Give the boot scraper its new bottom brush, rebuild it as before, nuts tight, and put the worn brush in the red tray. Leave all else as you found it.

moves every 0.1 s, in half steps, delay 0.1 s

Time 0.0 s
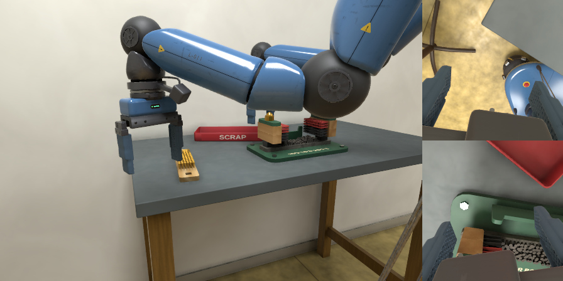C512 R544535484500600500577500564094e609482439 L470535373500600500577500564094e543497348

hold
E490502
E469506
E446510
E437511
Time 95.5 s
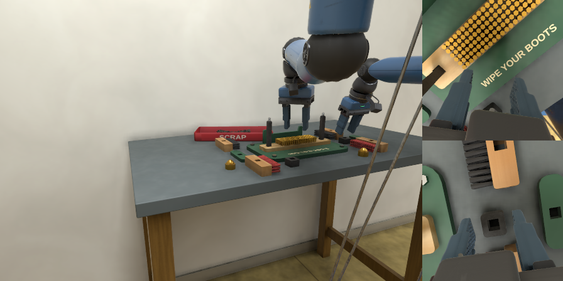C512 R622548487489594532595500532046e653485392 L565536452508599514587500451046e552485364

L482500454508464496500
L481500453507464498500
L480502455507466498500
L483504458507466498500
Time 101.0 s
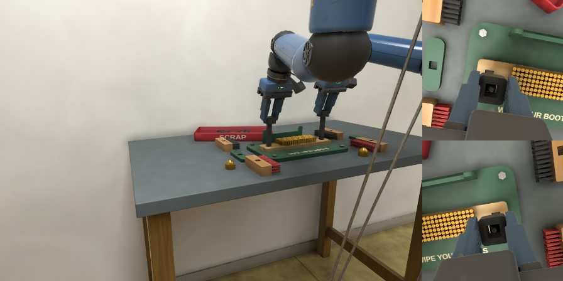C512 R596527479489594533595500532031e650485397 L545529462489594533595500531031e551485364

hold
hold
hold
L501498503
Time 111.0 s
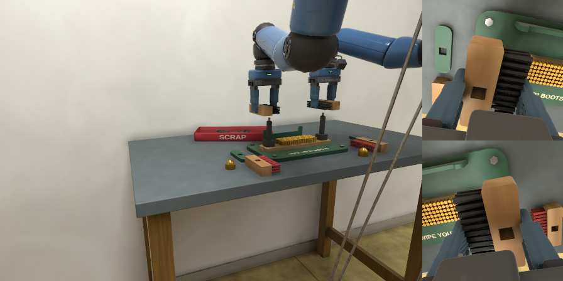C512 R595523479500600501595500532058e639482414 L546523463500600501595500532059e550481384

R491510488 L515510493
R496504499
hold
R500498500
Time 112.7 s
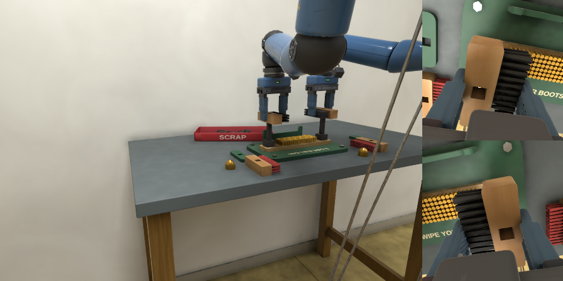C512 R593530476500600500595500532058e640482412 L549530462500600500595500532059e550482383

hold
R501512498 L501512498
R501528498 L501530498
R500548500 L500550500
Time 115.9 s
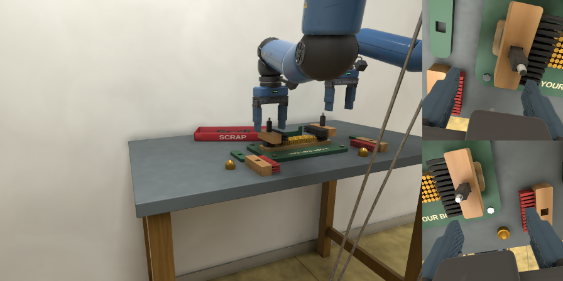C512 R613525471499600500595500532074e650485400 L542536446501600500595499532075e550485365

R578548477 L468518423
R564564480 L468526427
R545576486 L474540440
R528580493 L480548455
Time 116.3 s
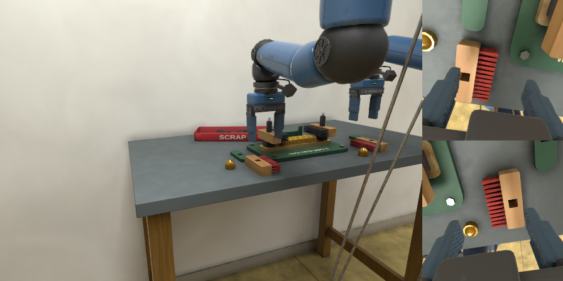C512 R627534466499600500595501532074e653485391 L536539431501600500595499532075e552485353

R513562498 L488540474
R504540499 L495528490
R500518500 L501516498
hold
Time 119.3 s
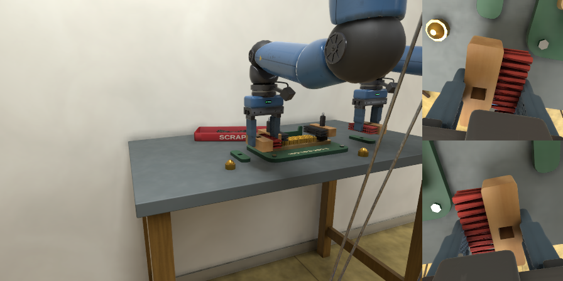C512 R628538466500600500595500532058e654485391 L535537427500600500595500531059e553485350

R428440523 L528436571
R417456526 L536460585
R410470528 L540482592
R410482528 L540494592
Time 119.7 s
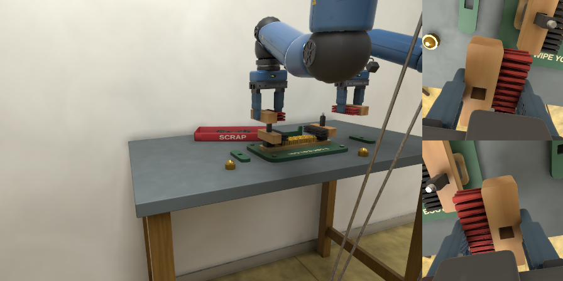C512 R610524471501600500595499532058e646484405 L542523444500600499595500531059e550484370

R417490524 L537498587
R441502517 L527504562
R467510510 L515510535
R487506502 L507508515
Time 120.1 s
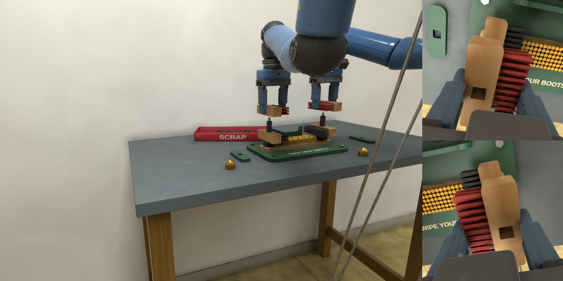C512 R594524476501600500595500532058e639482413 L549524461500600499595500531059e550481383

hold
R501498498
hold
R500502500 L500502500
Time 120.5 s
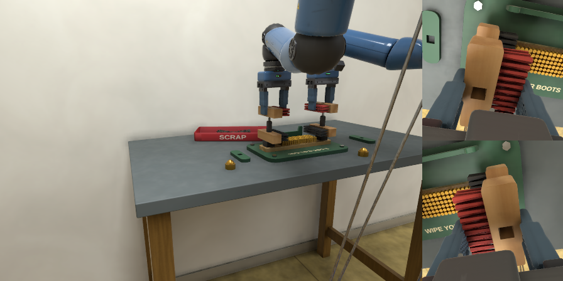C512 R593524476500600500595500532058e639482413 L549524462500600500595500531059e550481384

R500512500 L500512500
R502522501 L498520499
R502524501 L499524497
R501522498 L501524498
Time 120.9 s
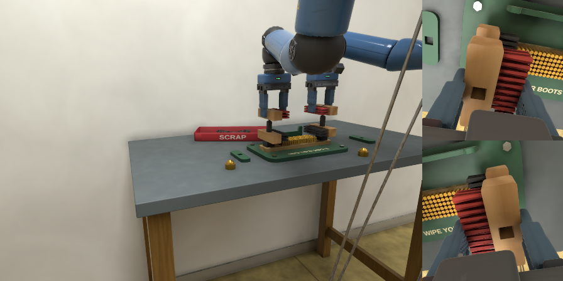C512 R593527477500600500595500532058e639482413 L549528462500600500595500531059e550482383

R501514498 L501514498
hold
L500498500
hold
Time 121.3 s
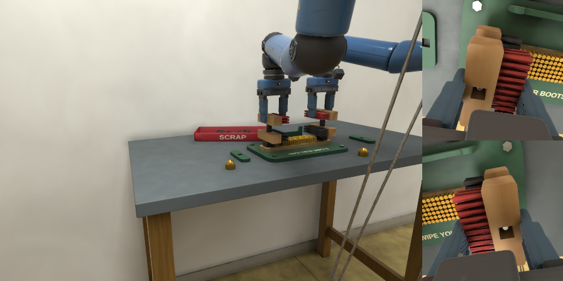C512 R593530476500600500595500532058e640482412 L549530462500600500595500531059e550482382

R500500500 L500502500
R500514500 L500514500
R500528500 L500528500
R500532500 L500532500
R500528500500500500516 L501528498500498500516
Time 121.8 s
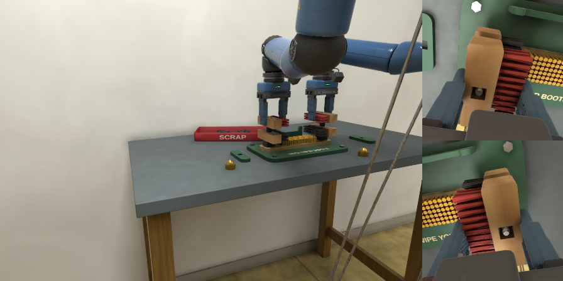C512 R593534476500600500595500532058e640482412 L549535462500600500595500531059e550482382

R500516500 L501516498
hold
hold
hold
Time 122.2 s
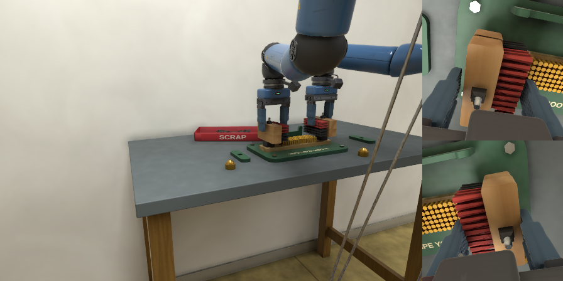C512 R593537477500600500595500532073e640482412 L549538462500600500595500532075e550482382

L500500500
hold
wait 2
R501482498 L500488500
R503464499 L500474500
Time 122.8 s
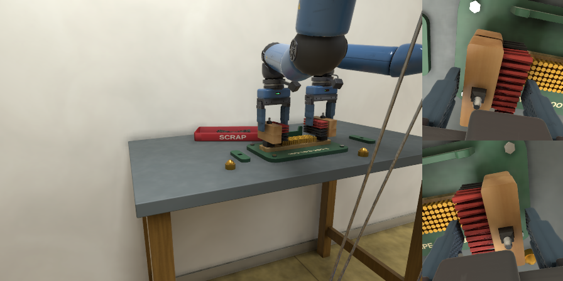C512 R593536476500600500595500532074e640482412 L549537462500600500595500532075e550482382

R511448504 L496458499
R526442509500500500474 L491446497500500500474
R555454517 L474450491
R582476527 L453464483
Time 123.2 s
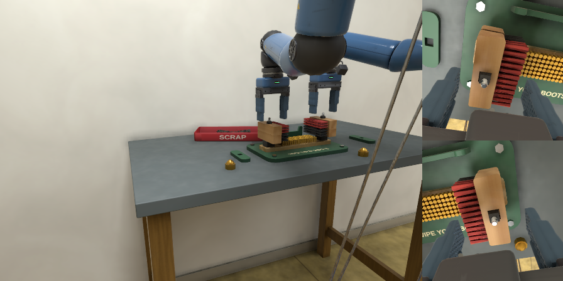C512 R600525479500600500595500532070e641482412 L546526461501600500595500532075e550482382

R595494531 L437482476
R599506531 L426500474
R598518530 L425522473
R595526531 L430538475
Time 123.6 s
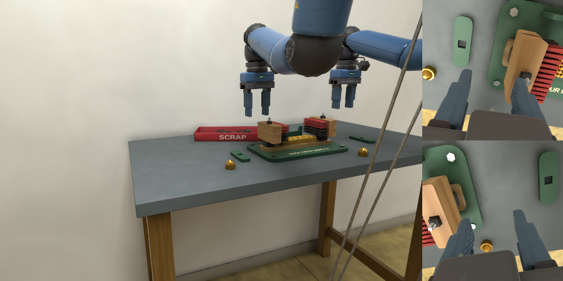C512 R621526486499600500595501532048e647483412 L531526455501600500595499532049e547483379

R589542531501498498500 L447556481
R580558526 L462570487
R563574520 L475574491501502503500
R543580515 L487568495
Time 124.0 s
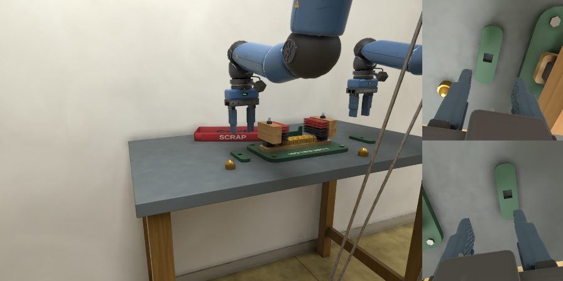C512 R639538491500600499595500532048e650483413 L522541452501600500595500531049e545483376

R523566508 L494550498
R508546503 L498532499
R500522500 L500514500
R500506500
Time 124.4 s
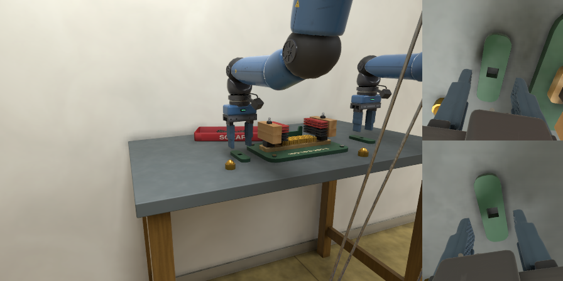C512 R642549492500600500595500532048e650483413 L521549452500600500595500531049e545483376

hold
hold
R500514500 L500516500
R500532500 L500532500
R500538500 L500538500
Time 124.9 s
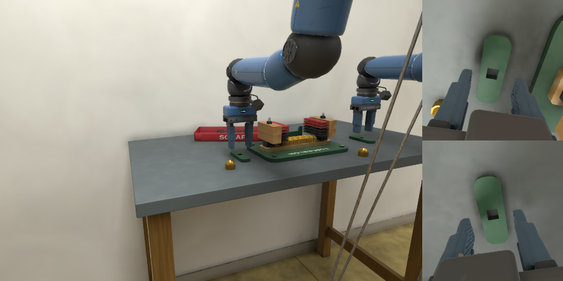C512 R642550492500600500595500532048e650483414 L521550452500600500595500531049e545483376

R500534500 L500534500
R501520498 L500520500
R501506498
hold
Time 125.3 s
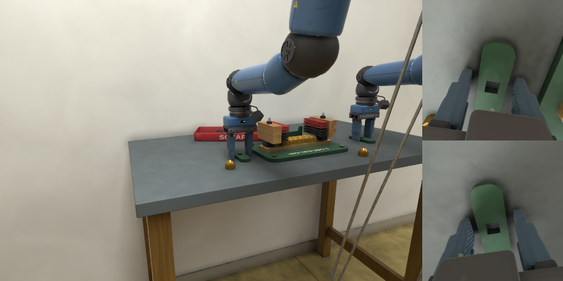C512 R642557493500600500595500532048e650483415 L521557452500600500595500531049e545483377

R499500497500500500473 L501498498500498500473
hold
L500500500
hold
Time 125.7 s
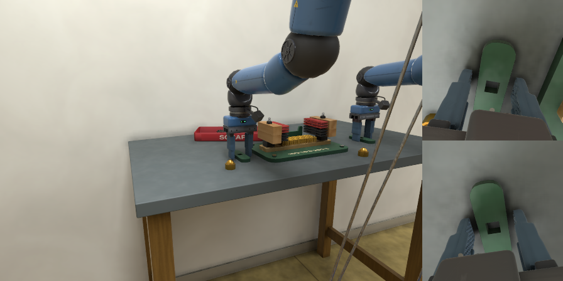C512 R642557492500600500595500532037e650483414 L521557452500600500595500532049e545483377

hold
hold
hold
hold
R500482500 L500488500
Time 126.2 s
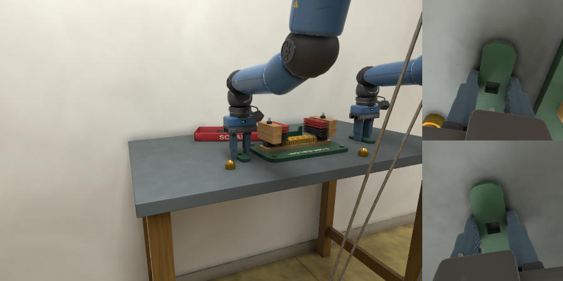C512 R642557492500600500595500532033e650483414 L521557452500600500595500532033e545483377

R498460499 L500474500
R490430499 L502452501
R479408493 L504430499
R460404486 L512418502
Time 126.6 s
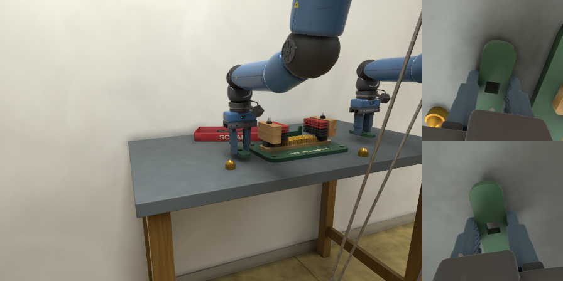C512 R640546492500600500595500533033e650483412 L521550452500600500595500532033e545483376

R442414479 L519418507
R425428473500502500500 L528422510
R414444472 L540428514
R405462469 L555440519
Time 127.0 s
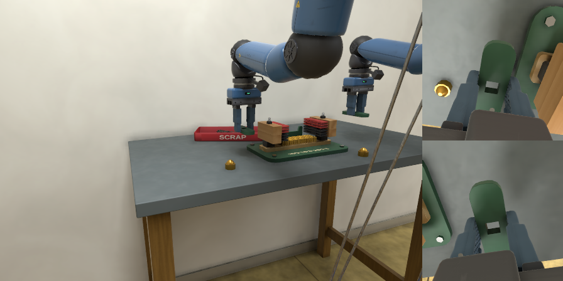C512 R626529487501600501595499532033e647483411 L526532454500600500595500532033e546483377

R401474467 L566454523
R401484467 L570474525
R405490469 L566490523
R430500477 L547502517
